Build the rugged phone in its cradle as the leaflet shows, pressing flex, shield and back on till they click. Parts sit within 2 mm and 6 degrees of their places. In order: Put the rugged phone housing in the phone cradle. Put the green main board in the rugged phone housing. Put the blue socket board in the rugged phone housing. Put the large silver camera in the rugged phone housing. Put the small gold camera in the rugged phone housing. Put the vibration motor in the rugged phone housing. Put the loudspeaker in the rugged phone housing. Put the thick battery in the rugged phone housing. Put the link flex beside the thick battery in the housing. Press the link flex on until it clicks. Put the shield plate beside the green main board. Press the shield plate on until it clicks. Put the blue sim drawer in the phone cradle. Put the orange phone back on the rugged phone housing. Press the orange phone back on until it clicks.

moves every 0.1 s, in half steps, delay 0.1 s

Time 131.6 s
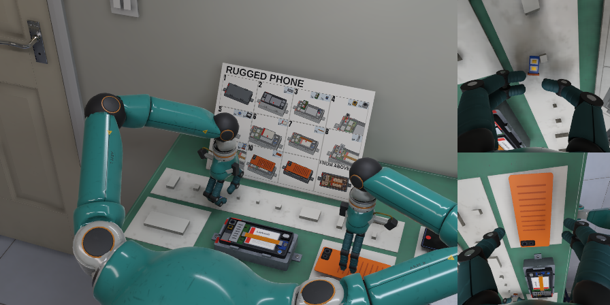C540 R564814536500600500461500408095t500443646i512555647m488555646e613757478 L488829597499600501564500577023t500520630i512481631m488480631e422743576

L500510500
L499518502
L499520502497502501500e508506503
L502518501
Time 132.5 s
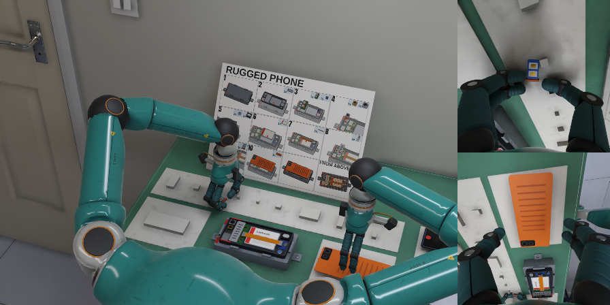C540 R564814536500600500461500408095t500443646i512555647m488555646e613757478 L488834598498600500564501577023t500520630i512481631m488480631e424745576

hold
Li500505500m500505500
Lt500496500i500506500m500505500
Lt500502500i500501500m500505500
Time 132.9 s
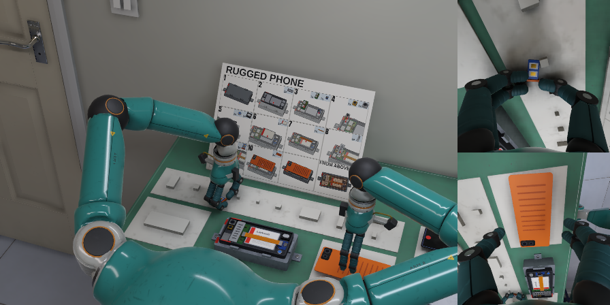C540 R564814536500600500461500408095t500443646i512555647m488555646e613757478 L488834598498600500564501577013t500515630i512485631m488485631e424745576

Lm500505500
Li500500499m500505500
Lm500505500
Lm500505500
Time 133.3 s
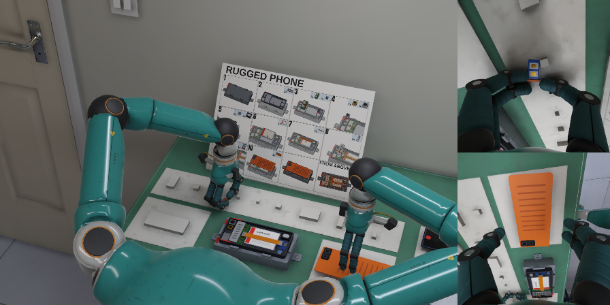C540 R564814536500600500461500408095t500443646i512555647m488555646e613757478 L488834598498600500564501577012t500517630i512485631m488491631e424745576

Lt500498499i500501499m500500499
Lt500496499i500503499m500501499
hold
Lt500497499i500503499
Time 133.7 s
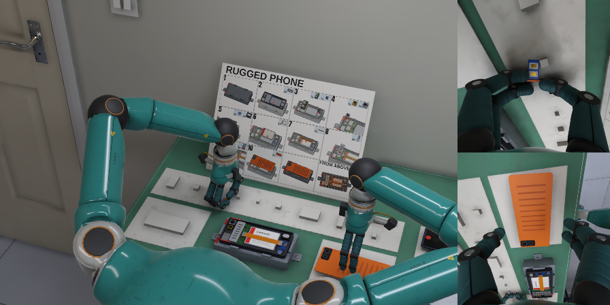C540 R564814536500600500461500408095t500443646i512555647m488555646e613757478 L488834598498600500564501577009t500516629i512486631m488493630e424745576

Li500504499
L500496500
L500488500
L500474500t500498499m500501500
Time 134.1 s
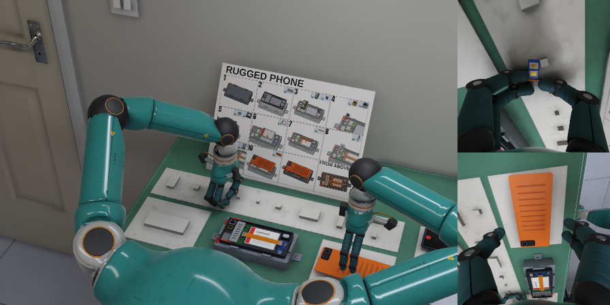C540 R564814536500600500461500408095t500443646i512555647m488555646e613757478 L488833598498600500564501577008t500515629i512486631m488494630e424745576

L500460500
L501444496
L500430488
L498434470500512500500
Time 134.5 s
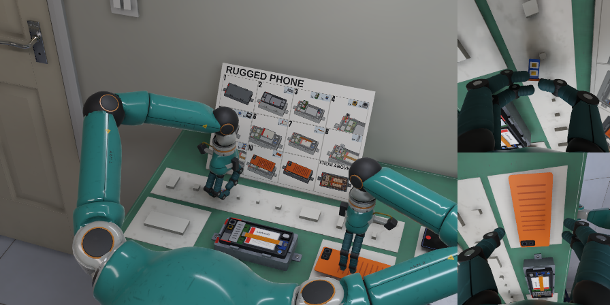C540 R564814536500600500461500408095t500443646i512555647m488555646e613757478 L488823597499600500564501577008t500515629i512486631m488494630e422741575

L496450447502534501500
L495472425501556503500e484474485
L493488402502570504500e484476485
L493496387503574502500e487480487
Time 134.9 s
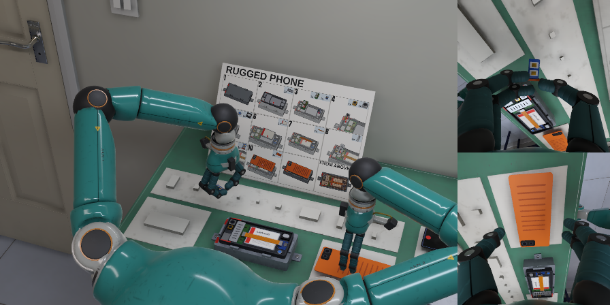C540 R564814536500600500461500408095t500443646i512555647m488555646e613757478 L487814584498600501584501554008t500515629i512486631m488495630e418735571

L490500384503576499500e492482487
L491502386502576501500t500497499i500505498
L492504392502576501500
L493510409502566501500
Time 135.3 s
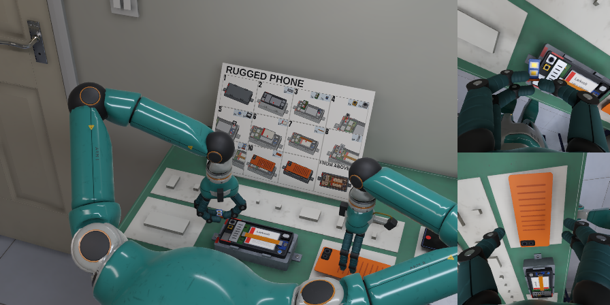C540 R564814536500600500461500408095t500443646i512555647m488555646e613757478 L485814559499600506600501500007t500515629i512486631m488495630e416731568

L494516433501552498500
L496526455498534499500e518502502
L498538467498516499500
L499546480500504500500
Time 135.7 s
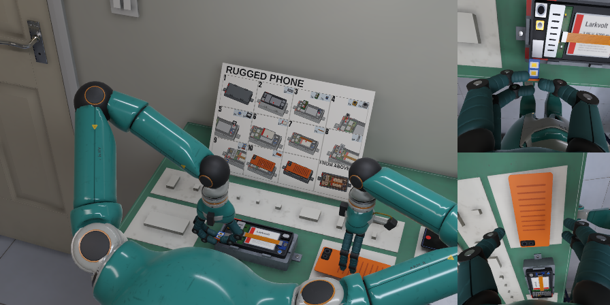C540 R564815536500600500461500408095t500443646i512555647m488555646e613757478 L485818546501600507594501467007t500515630i512486631m488495630e420730569

L501546491
L501534498
hold
hold
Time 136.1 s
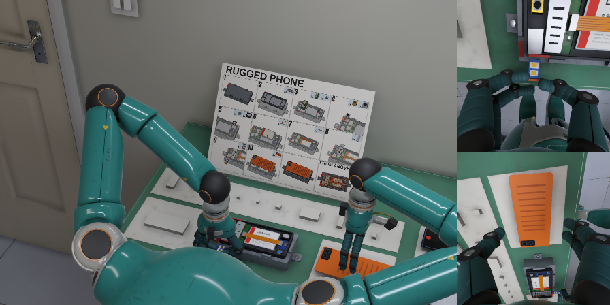C540 R564815536500600500461500408095t500443646i512555647m488555646e613757478 L485827544501600507594501466007t500515630i512486631m488495630e425734571

hold
hold
hold
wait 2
L499500502499498497500
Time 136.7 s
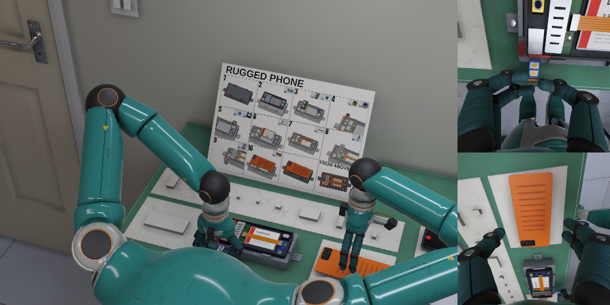C540 R564814536500600500461500408095t500443646i512555647m488555646e613757478 L485826544501600507594501466007t500515630i512486631m488495630e425734571

L501498503499496494500
L501498503497496493500
L500498500499498494500
L500498500499498494500
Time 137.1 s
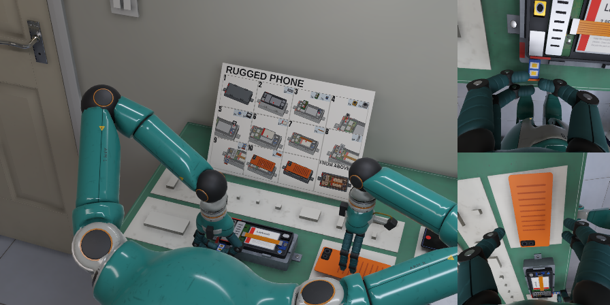C540 R564814536500600500461500408095t500443646i512555647m488555646e613757478 L485826544505600506595497469007t500515630i512486631m488495630e422734571

L501500503501498496500
L501500506
L501500506
L502500504
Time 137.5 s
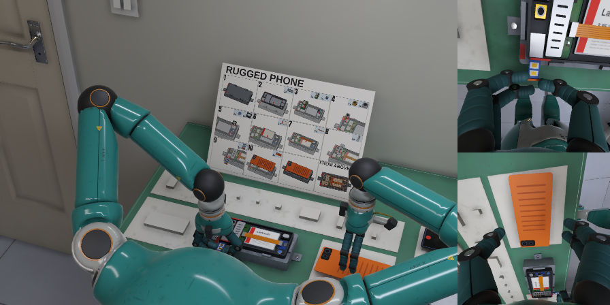C540 R564814536500600500461500408095t500443646i512555647m488555646e613757478 L485826545507600506595495469007t500515630i512486631m488495630e420735571

hold
hold
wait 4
L502500504
L503500509
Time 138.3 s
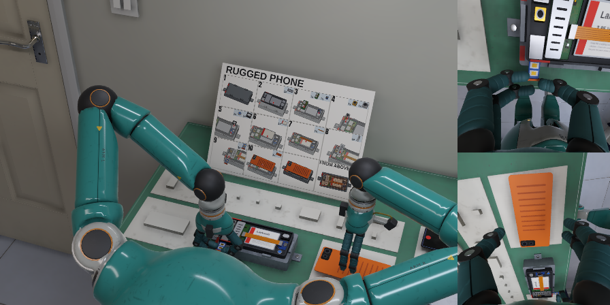C540 R564814536500600500461500408095t500443646i512555647m488555646e613757478 L485826545507600506595495469007t500515630i512486631m488495630e420735571

L502500511
L502500511
L503500507
hold
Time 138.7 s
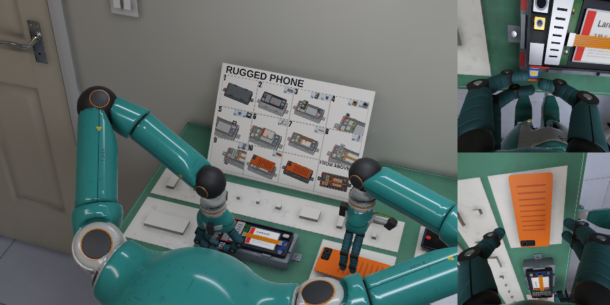C540 R564814536500600500461500408095t500443646i512555647m488555646e613757478 L486826548507600506595495469007t500515630i512486631m488495630e420735572

hold
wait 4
Lt500499500i500503499
Lt500501500i500501500
Lt500502500i500498500m500498500
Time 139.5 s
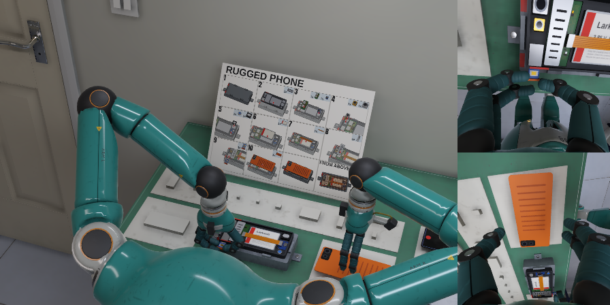C540 R564814536500600500461500408095t500443646i512555647m488555646e613757478 L486826548507600506595495469008t500515630i512486631m488495630e420736572

Lt500503500i500496500m500497500
Lt500505500i500494500m500491500
Lt500506500i500494500m500487501
Lm500488501
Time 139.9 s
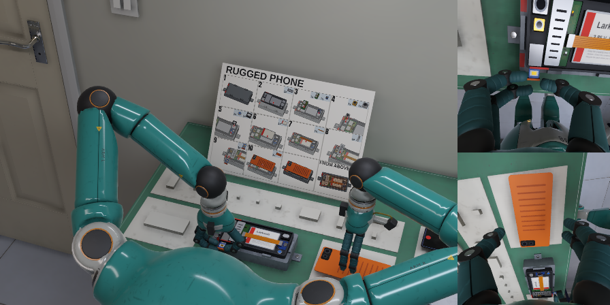C540 R564814536500600500461500408095t500443646i512555647m488555646e613757478 L486826548507600506595495469016t500519630i512482631m488490630e420736572

Lt500502499i500498499
hold
hold
hold
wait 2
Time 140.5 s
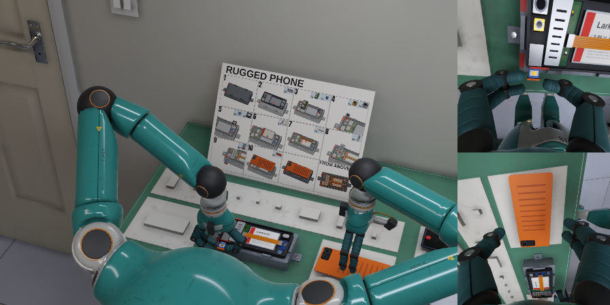C540 R564814536500600500461500408095t500443646i512555647m488555646e613757478 L486826548507600506595495469025t500522629i512480631m488480631e420736572

hold
L499500494
L494500484e503490495
L493500474e509488494
L496502473502502501500e518490495
L505504477505502503500
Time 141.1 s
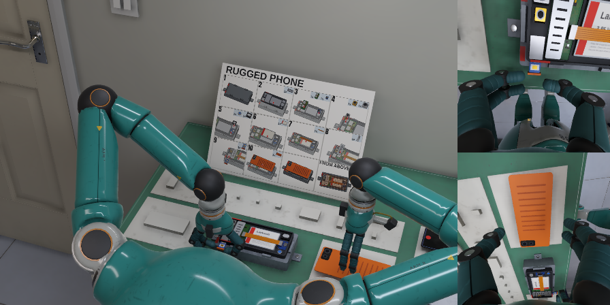C540 R564815536500600500461500408095t500443646i512555647m488555646e613757478 L485826545507600506595495469025t500522629i512480631m488480631e421734571

L518506483511504505500
L523506491511504505500
L517504499508502503500
L510502507503500502500
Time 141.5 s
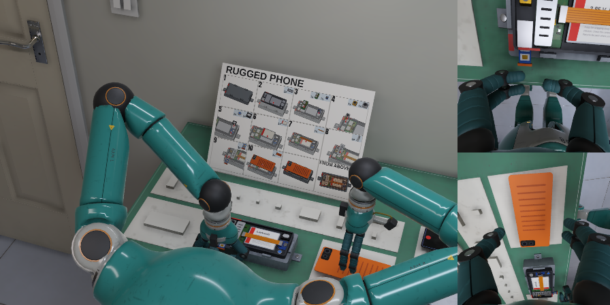C540 R564814536500600500461500408095t500443646i512555647m488555646e613757478 L488827541505599512594500467025t500522629i512480631m488480631e431732570

L506500509
L505500511
L504500512
L503500514
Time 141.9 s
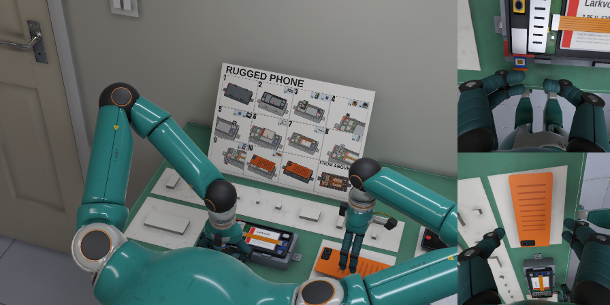C540 R564814536500600500461500408095t500443646i512555647m488555646e613757478 L490827543504599514594501467025t500522629i512480631m488480631e433732570

L504498512
L504498512
L504498512
L503500509
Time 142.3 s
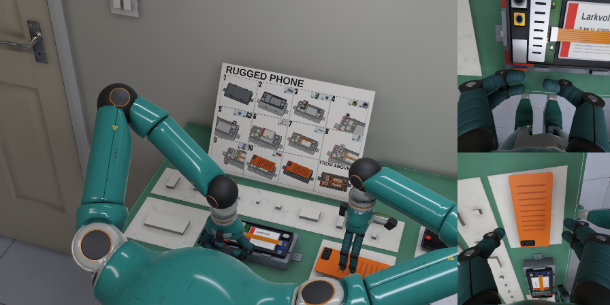C540 R564814536500600500461500408095t500443646i512555647m488555646e613757478 L490827545504599514594501467025t500522629i512480631m488480631e431733570

hold
hold
hold
L499498497
L496496492
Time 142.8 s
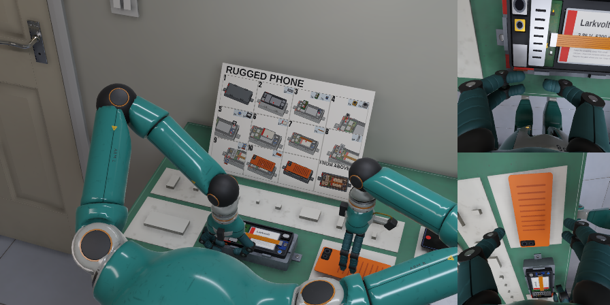C540 R564814536500600500461500408095t500443646i512555647m488555646e613757478 L491827547504599514594501467025t500522629i512480630m488480631e431733570

L488490490
L481482492
L477476499e468482491
L476476501
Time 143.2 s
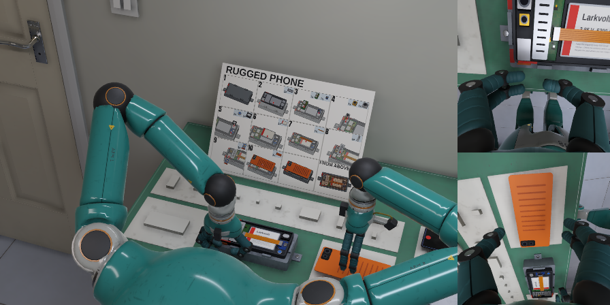C540 R564814536500600500461500408095t500443646i512555647m488555646e613757478 L489825545504599514594501467025t500522629i512480630m488480631e429732570

L483482501
L493492500
hold
hold
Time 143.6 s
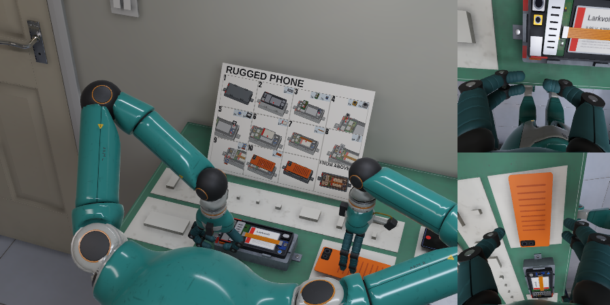C540 R564814536500600500461500408095t500443646i512555647m488555646e613757478 L485821545504599514594501467025t500522629i512480630m488480631e423729568

L500500500
hold
hold
R500520500 L491492521497500501500
R500538500 L483482544494500501500
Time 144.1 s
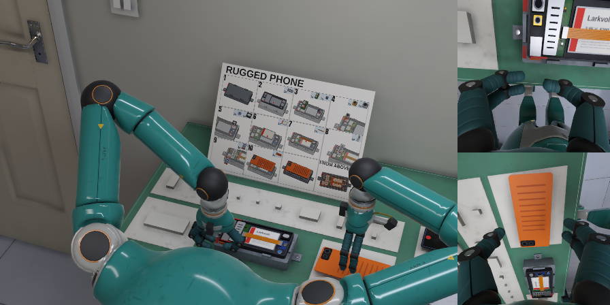C540 R564815536500600500461500408095t500443646i512555647m488555646e613757478 L485821546504599514594501466025t500522629i512480630m488480631e423729568

R500542500 L476474566491500503500
R500534500 L473468578489500505500
R500520500 L471466581489500505500e437514494
L470468578491500503500e449512493
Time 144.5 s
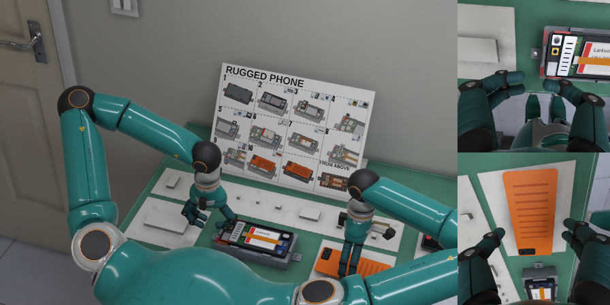C540 R564822536500600500461500408095t500443646i512555647m488555646e614760479 L480816558501600508594501467025t500522629i512480630m488480631e410733569

L475474563491500503500e464510496
R500500500 L482480546493500503500e482508498
L491490525e492502497
hold
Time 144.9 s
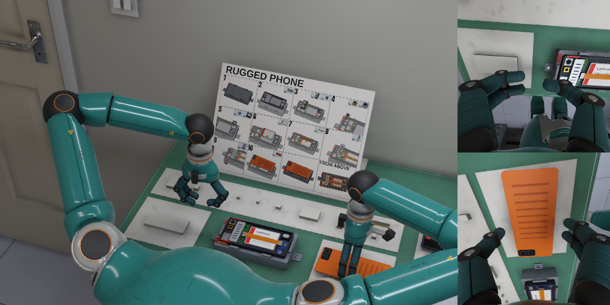C540 R564823536500600500461500408095t500443646i512555647m488555646e614760479 L474810572499600501594501467025t500522629i512480630m488480631e402735568

hold
hold
hold
R500508500
R500516500
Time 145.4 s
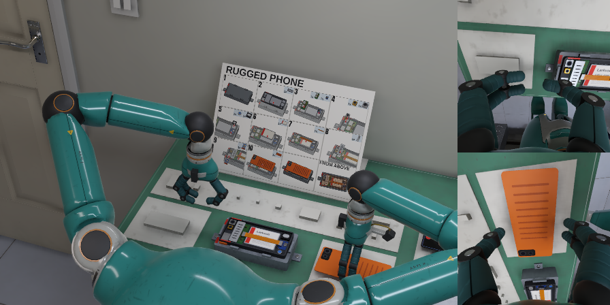C540 R564823536500600500461500408095t500443646i512555647m488555646e614760479 L474809573499600501594502467025t500522629i512480630m488480631e402735567

R500518500
R500518500
R501518498
R501518498
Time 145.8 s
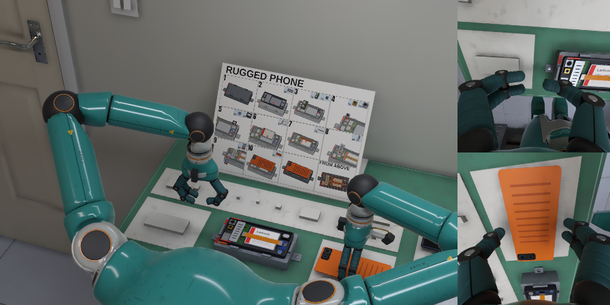C540 R564827536499600500461500408095t500443646i512555647m488555646e614762479 L474809573499600501594502467025t500522629i512480630m488480631e402735567

hold
R500504500
hold
hold
hold
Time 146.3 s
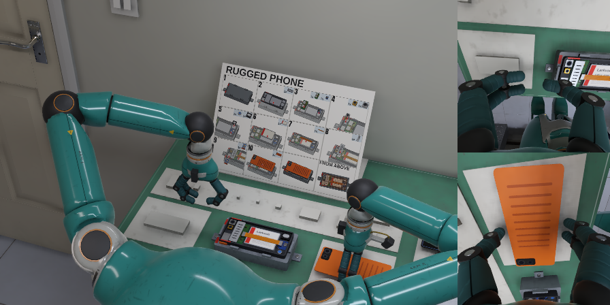C540 R564829535500600500461500408095t500443646i512555647m488555646e614763479 L474809573499600501594502467025t500522629i512480630m488480631e402735567

Rt500509500i500492500m500491500
Rt500502500i500499500m500498500
Rt500506500i500496500m500495500
Rt500504500i500495500m500495500
Rt500507500i500495500
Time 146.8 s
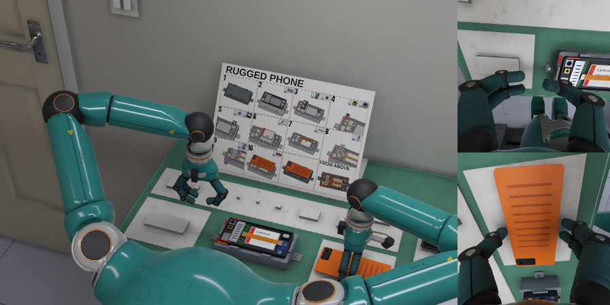C540 R564829535500600500461500408086t500448646i512552647m488551646e614763479 L474809573499600501594502467025t500522629i512480630m488480631e402735567

Rt500501500i500495500m500495500
Rt500497500i500499500m500499500
Rt500502500i500496500m500495500
Rt500508500i500493500m500493500
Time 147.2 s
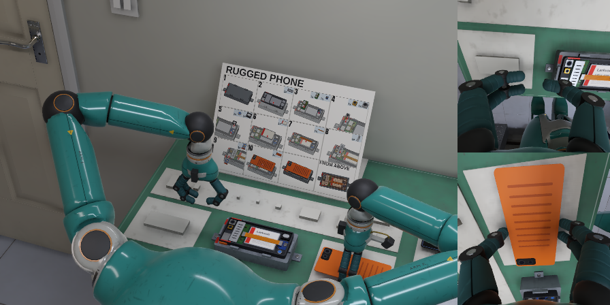C540 R564829535500600500461500408081t500449646i512548647m488547646e614763479 L474809573499600501594502467025t500522629i512480630m488480631e402735567

Rt500511500i500492500m500491500
hold
Rt500512500i500490500m500489500
R500494500
R500486500t500513499
R497476501
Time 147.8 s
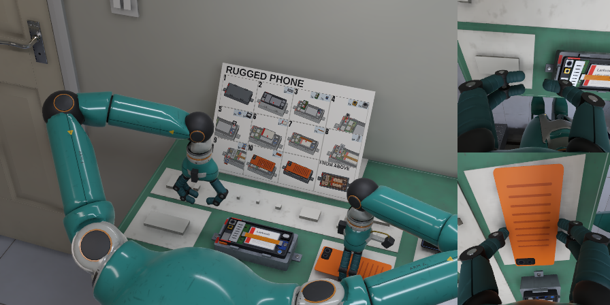C540 R564828535500600500461500408077t500450646i512545647m488545647e614762479 L474810573499600501594502467025t500522629i512480630m488480631e402735567

R493468503
R477466509e490482522
R450470517500498500500e484488549
R425476527e475496577
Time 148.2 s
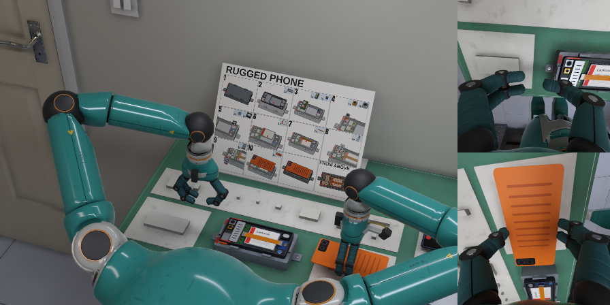C540 R562823536499600500461500408077t500451645i512545647m488545647e613760481 L474809573499600501594502467025t500522629i512480630m488480631e402735567

R405482536500496500500e460498601
R394484541
R389486542500498500500
R387486541500498500500
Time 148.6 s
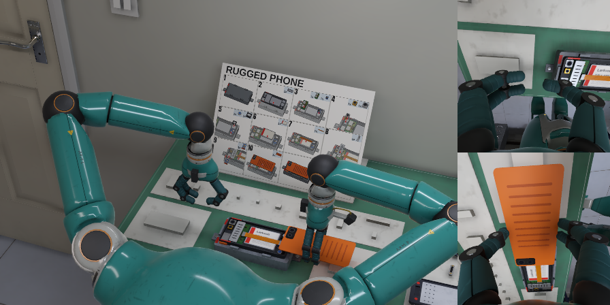C540 R540818544500600500463500407077t500451645i512545647m488545647e605759501 L474810573499600501594502467025t500522629i512480630m488480631e402735567

R390486540500496500500e420488593
R399486537
R418490530
R434494524502498501500
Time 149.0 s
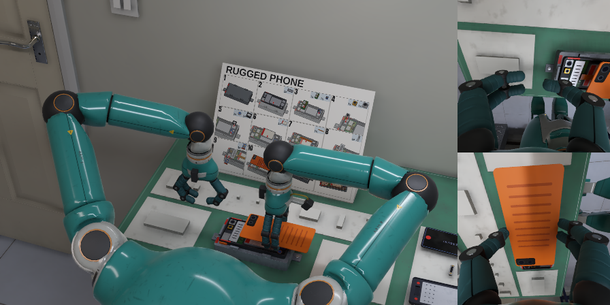C540 R517815552500600500465500406077t500451645i512545647m488545647e588758521 L474809573499600501594502467025t500522629i512480630m488480631e402735567

R452498519
R468504512
R481514507
R491516503
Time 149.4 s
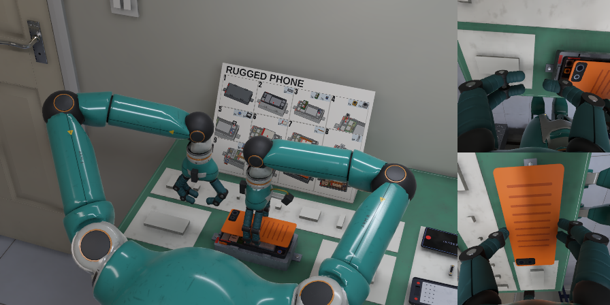C540 R508815556500600500466500406077t500451645i512545647m488545647e579758529 L474810573499600501594502467025t500522629i512480630m488480631e402735567

R496508502
hold
hold
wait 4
R501506498
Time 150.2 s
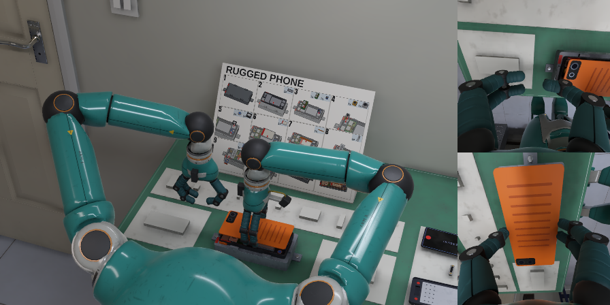C540 R507817556500600500466500406077t500451645i512545647m488545647e577759530 L474809573499600501594502467025t500522629i512480630m488480631e402735567

R501512498
R498514499
R498514499
R500512500
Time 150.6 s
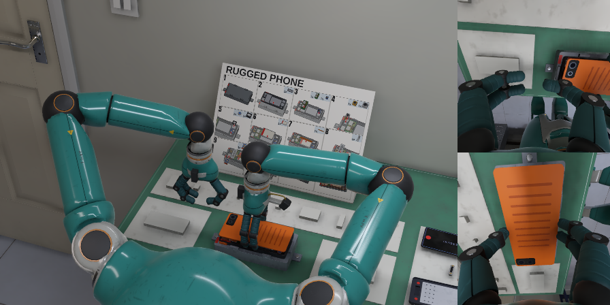C540 R507819556500600500466500406077t500451645i512545647m488545647e578760530 L474809573499600501594502467025t500522629i512480630m488480631e402735567

R500512500
hold
hold
hold
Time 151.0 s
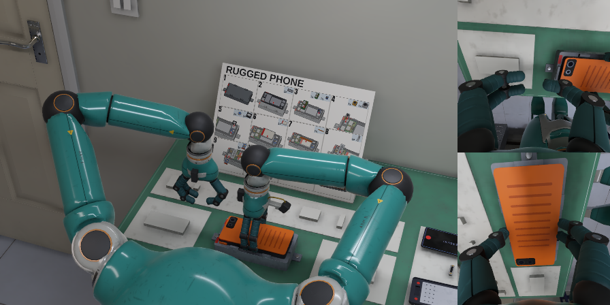C540 R507821556500600500466500406077t500451645i512545647m488545647e578762530 L474810573499600501594502467025t500522629i512480630m488480631e402735567

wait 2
Rt500506500i500495500m500495500
Rt500499500i500499500m500499500
Rt500498500i500502500m500502500
Rt500498500i500503500m500503500
Rt500497500i500504500m500504500
Rt500495500i500506500m500506500
Rt500497500
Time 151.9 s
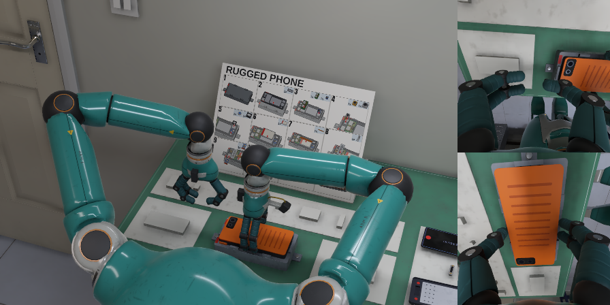C540 R507821556500600500466500406084t500447645i512548647m488548647e578762530 L474810573499600501594502467025t500522629i512480630m488480631e402735567

Ri500504500m500504500
hold
hold
R500494500
R500482500e501482496
